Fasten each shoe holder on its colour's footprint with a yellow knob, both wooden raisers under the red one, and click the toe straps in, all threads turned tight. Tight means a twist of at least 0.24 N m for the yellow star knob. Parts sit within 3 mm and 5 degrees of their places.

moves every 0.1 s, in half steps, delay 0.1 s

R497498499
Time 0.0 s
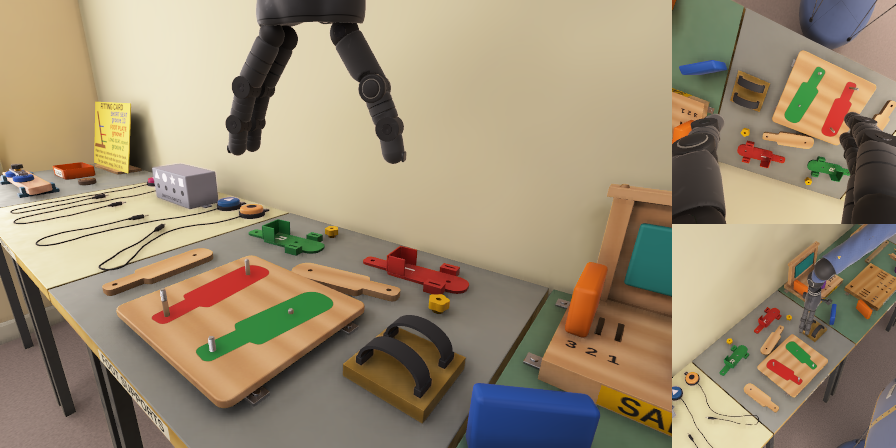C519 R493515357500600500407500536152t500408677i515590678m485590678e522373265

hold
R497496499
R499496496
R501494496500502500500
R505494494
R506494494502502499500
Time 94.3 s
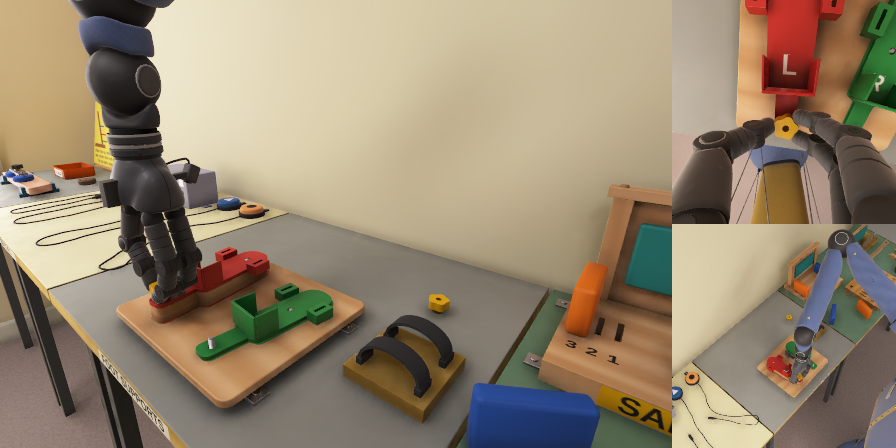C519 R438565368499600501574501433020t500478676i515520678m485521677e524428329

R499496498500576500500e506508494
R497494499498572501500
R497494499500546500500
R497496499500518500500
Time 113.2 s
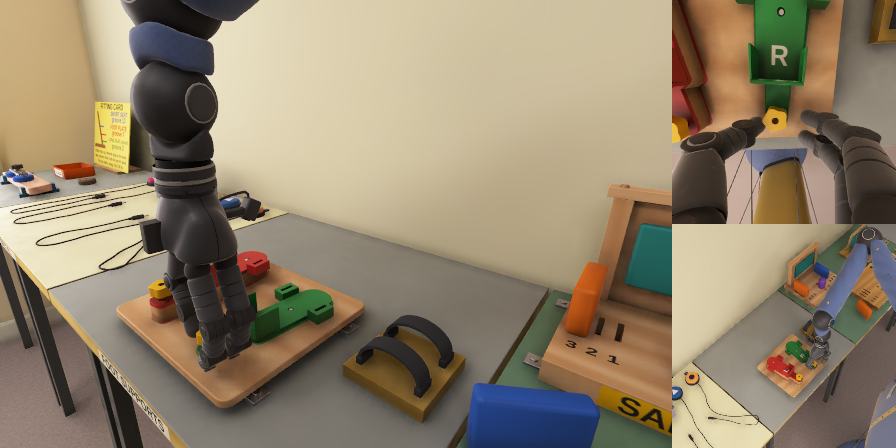C519 R462571346499600500569500428045t500463677i515531678m485531678e545441295

Rt500504499
Rt500506499
hold
R497498499t500504499
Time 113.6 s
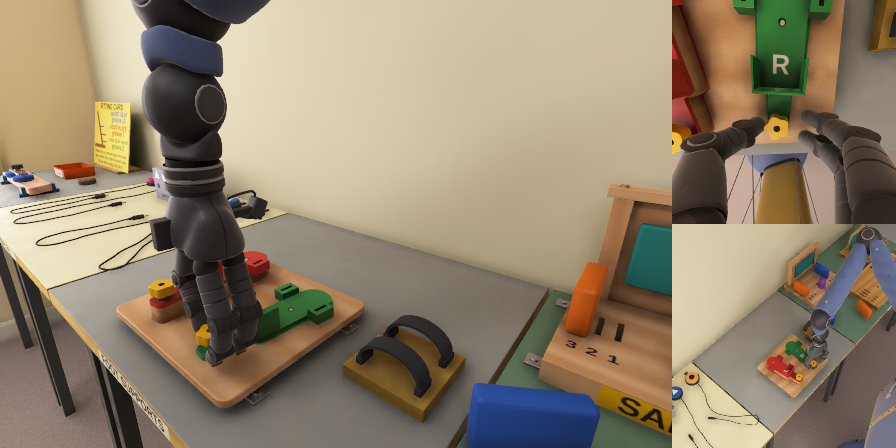C519 R462571347499600500569500427044t500464677i515531678m485531678e545441295

R508498500t500504499
R523498506t500504499
R535498504t500505499
R539498492t500507499
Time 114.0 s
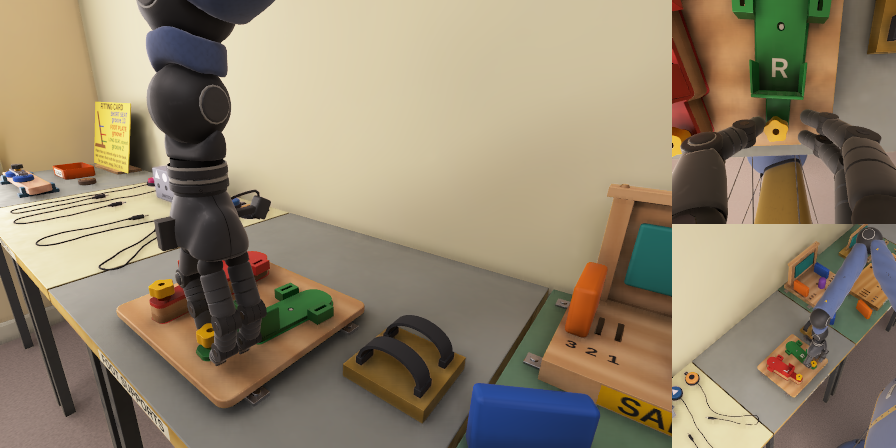C519 R464571348499600500568500427044t500464677i515531678m485531678e546441293

R533498477t500507499e515504447
R522498464t500508499e515504447
R505498455t500509498e512506457
R487498452
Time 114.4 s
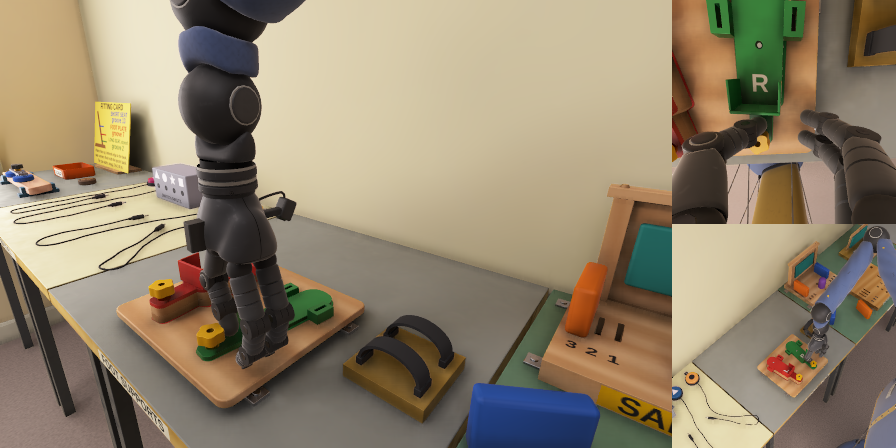C519 R472571346499600500568501426041t500467677i515531678m485531678e549441284

R473498460
R463498474t500498501
R457498490t500496501
R456498505t500493502
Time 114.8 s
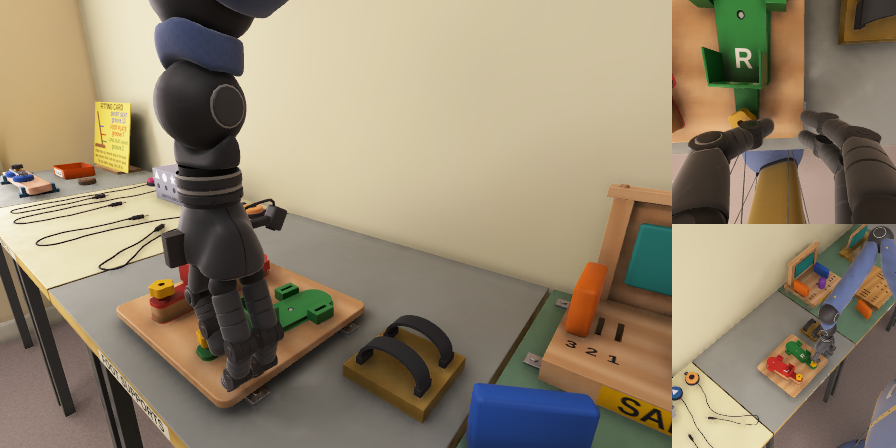C519 R468571338499600500568501427032t500476675i515531678m485531678e550442282

R463498522t500491502
R473498535t500489503e485492546
R488500543t500487503
R506500548t500489503
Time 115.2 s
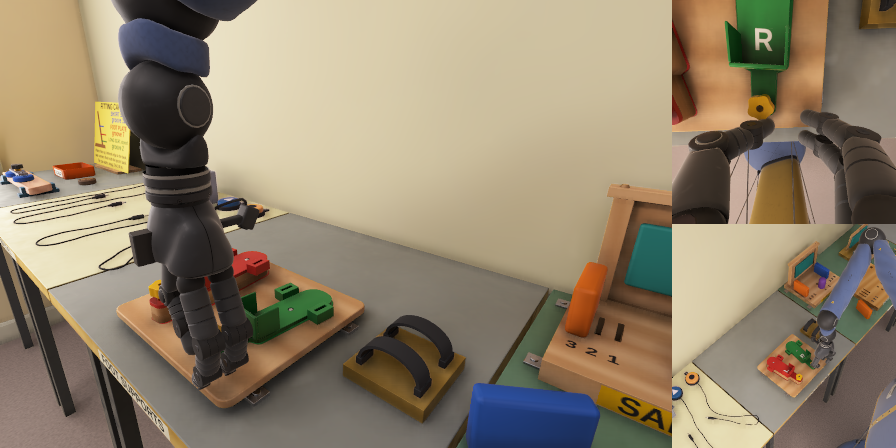C519 R461571340499600500569500428034t500474675i515531678m485531678e546441292

R524502539t500495501
R535500525t500499500
R536496508
R536494493t500504499
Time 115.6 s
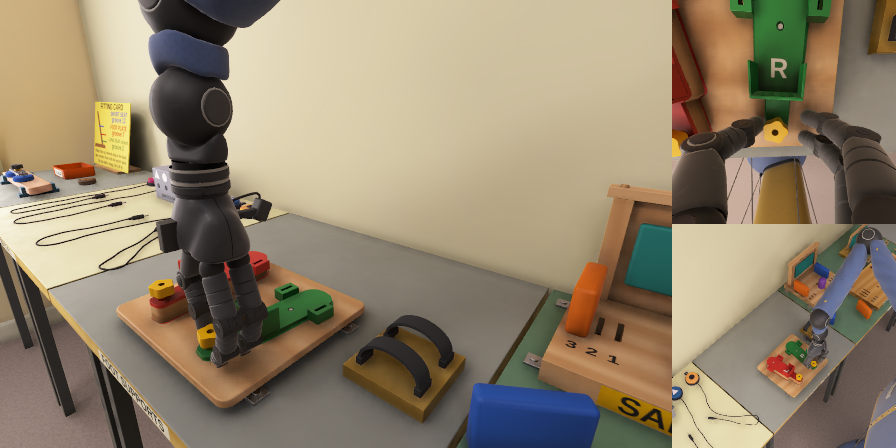C519 R465571348499600500569500427046t500462678i515531678m485531678e546441293

R531496480t500506499e515502447
R525498467t500507499
R511496455t500509498
R494496445t500508498
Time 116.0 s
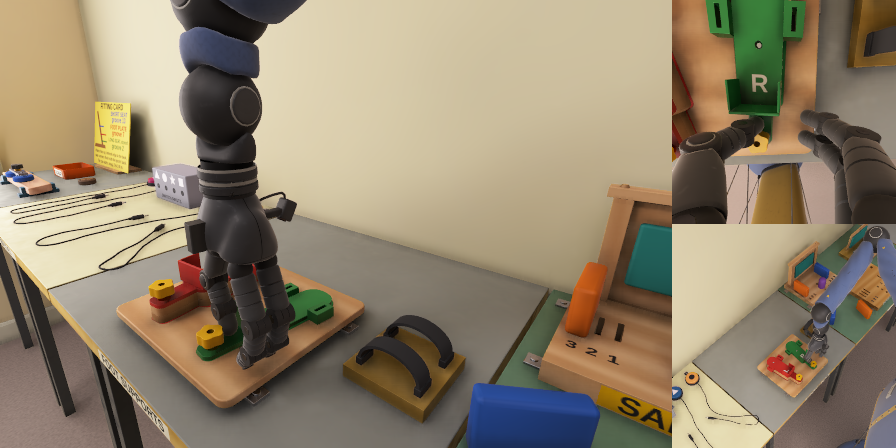C519 R472571346499600500568501427045t500463678i515531678m485531678e549441284

R474496449t500505499
R457496463t500501500
R447498485t500498501e491496538
R444498507t500497501
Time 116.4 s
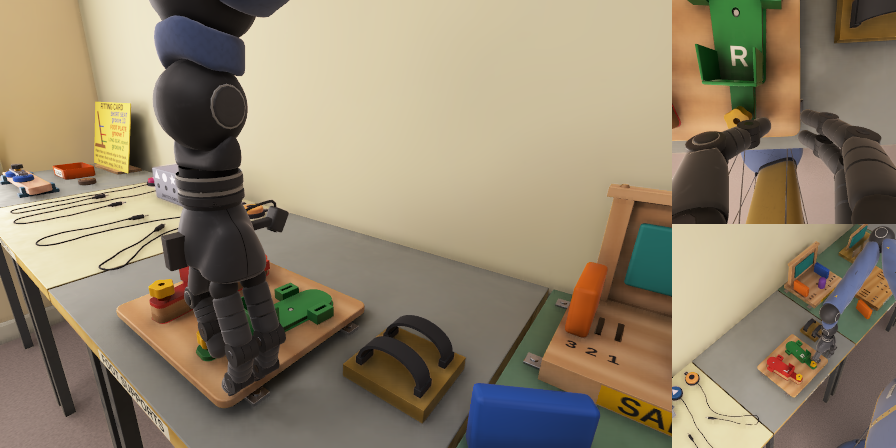C519 R469571336499600500568501427037t500471676i515531678m485531678e550443280

R452496527
R463496543t500498500
R482498550
R503498551e493496519
